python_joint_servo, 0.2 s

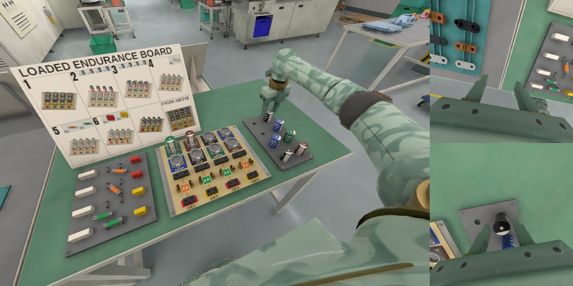R joints 73 49 -59 57 106 -111 38, 568 -470 51, 0 -1 -100, 3 -100 1, 49. L joints 110 80 -99 108 131 -114 66, 415 436 164, 0 0 -100, 1 -100 0, 58. Torso joints 322. Base. Head -23 50. Camera 144 -30 494, 60 -25 -76, -39 -92 0
right.servo_j([1.281, 0.853, -1.035, 1.001, 1.848, -1.942, 0.670])
right.gripper.move(0.049)
left.servo_j([1.927, 1.401, -1.723, 1.891, 2.287, -1.994, 1.156])
left.gripper.move(0.058)
torso.move(0.322)
base.move(0.000, 0.000, 0.000)
head.move(-0.398, 0.865)

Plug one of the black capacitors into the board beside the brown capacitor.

right.servo_j([1.254, 0.841, -1.032, 0.980, 1.815, -1.896, 0.637])
head.move(-0.397, 0.865)
